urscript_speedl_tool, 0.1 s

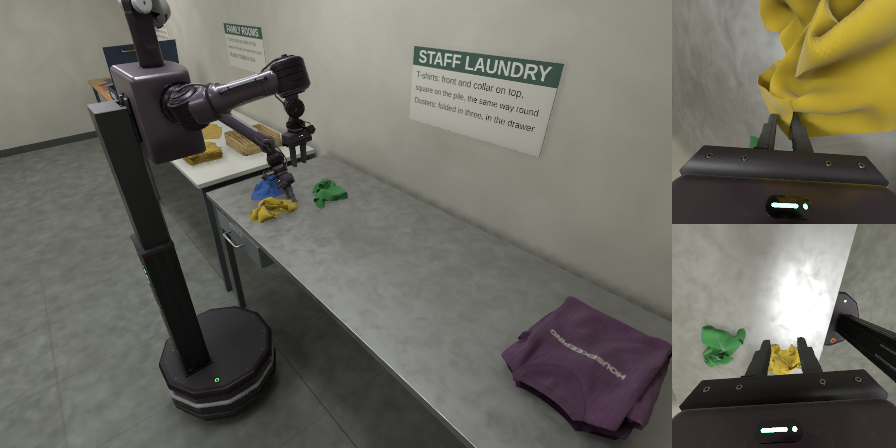R -163 578 1363, 0 100 0, -66 0 -75, 37. L -237 862 1573, 35 82 -46, -49 57 65, 20. Base. Camera 1693, -2 54 84, 100 4 0

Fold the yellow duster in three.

speedl(in_tool([0.000, 0.000, 0.000, 0.00, 0.00, 0.00]), a=5) # right
rq_move(168) # right
speedl(in_tool([0.003, 0.001, -0.001, 0.00, 0.00, 0.00]), a=5) # left
rq_move(213) # left
set_base([0.000, 0.000, 0.00])
